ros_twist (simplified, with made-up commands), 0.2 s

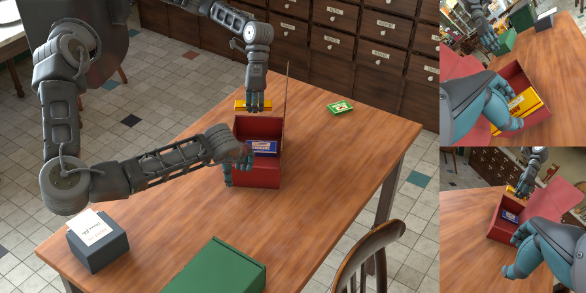R 434 -228 954, 0 0 -100, 24 97 0, 52, tips 15 14 124, 21 81 125, 4 80 125, -13 81 121. L 442 115 936, 0 1 -100, -6 100 1, 39, tips 15 -17 124, 21 -71 125, 4 -71 125, -13 -70 122. Base. Camera 597 -1230 1914, -15 75 -65, 99 16 -5

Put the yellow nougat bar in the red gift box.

right_twist: {linear: {x: 0.000, y: 0.000, z: 0.000}, angular: {x: 0.00, y: 0.00, z: 0.00}}
right_gripper: {position: 0.052}
right_thumb: {thumb_x: 0.000, thumb_y: 0.000, thumb_z: 0.000}
right_index: {index_x: 0.000, index_y: 0.000, index_z: 0.000}
right_middle: {middle_x: 0.000, middle_y: 0.000, middle_z: 0.000}
right_ring: {ring_x: 0.000, ring_y: 0.000, ring_z: 0.000}
left_twist: {linear: {x: 0.018, y: -0.230, z: -0.002}, angular: {x: -0.01, y: -0.03, z: -0.07}}
left_gripper: {position: 0.024}
left_thumb: {thumb_x: 0.000, thumb_y: 0.000, thumb_z: 0.000}
left_index: {index_x: 0.000, index_y: 0.000, index_z: 0.000}
left_middle: {middle_x: 0.000, middle_y: 0.000, middle_z: 0.000}
left_ring: {ring_x: 0.000, ring_y: 0.000, ring_z: 0.000}
cmd_vel: {linear: {x: 0.000, y: 0.000}, angular: {z: 0.00}}
